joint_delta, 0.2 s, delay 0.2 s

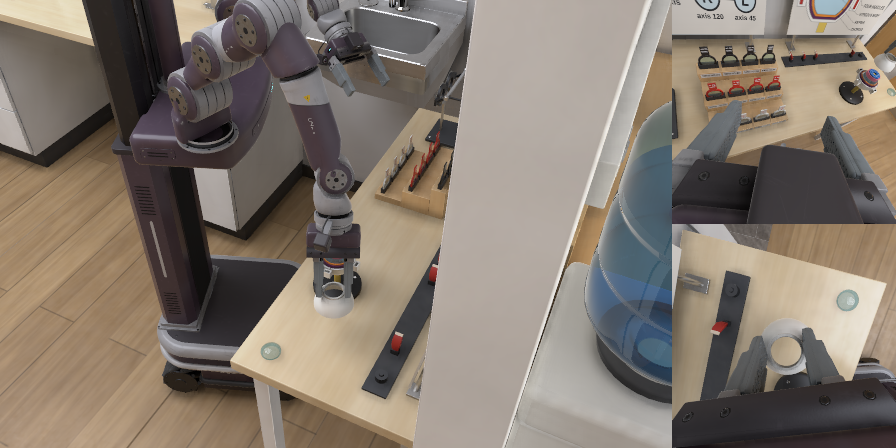R joints 38 38 2 114 -55 19 -81, 360 -501 140, 2 -35 -94, -100 -7 0, 42. L joints 3 -2 38 132 -60 -51 19, 383 51 243, 53 -65 -54, -73 -68 11, 94. Torso joints 694. Base. Camera 455 -1317 1062, -8 73 -68, 99 10 -1

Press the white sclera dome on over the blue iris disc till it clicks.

R368346525645484500534491 L499500500500501501501500
